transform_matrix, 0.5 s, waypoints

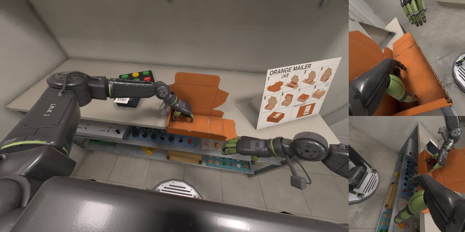R 284 -240 903, 1 -3 -100, 26 97 -2, 96, tips 15 -12 123, 21 106 124, 4 107 125, -12 107 121, -28 104 102. L 457 12 880, -1 0 -100, -7 100 0, 55, tips 15 1 125, 15 -94 126, 6 -43 74, -10 -41 66, -21 -39 60. Base. Head 8 54. Camera 95 9 1408, 59 8 -81, 14 -99 0
right matrix: -0.966 0.260 0.012 0.284 0.259 0.965 -0.029 -0.240 -0.019 -0.025 -1.000 0.903; gripper: 0.096; thumb: 0.015 -0.012 0.123; index: 0.021 0.106 0.124; middle: 0.004 0.107 0.125; ring: -0.012 0.107 0.121; little: -0.028 0.104 0.102
left matrix: -0.997 -0.075 -0.006 0.457 -0.075 0.997 -0.002 0.012 0.007 -0.001 -1.000 0.880; gripper: 0.055; thumb: 0.015 0.001 0.125; index: 0.015 -0.094 0.126; middle: 0.006 -0.043 0.074; ring: -0.010 -0.041 0.066; little: -0.021 -0.039 0.060
base: 0.000 0.000 0.000
head: 0.141 0.935

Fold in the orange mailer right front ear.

right matrix: -0.965 0.260 0.012 0.284 0.260 0.965 -0.029 -0.240 -0.019 -0.025 -1.000 0.903; ring: -0.013 0.107 0.121; little: -0.028 0.104 0.103
left matrix: -0.997 -0.075 -0.007 0.456 -0.075 0.997 -0.002 0.012 0.007 -0.002 -1.000 0.866; gripper: 0.052; thumb: 0.016 -0.002 0.126; index: 0.015 -0.089 0.127; middle: 0.006 -0.043 0.073; little: -0.021 -0.039 0.059
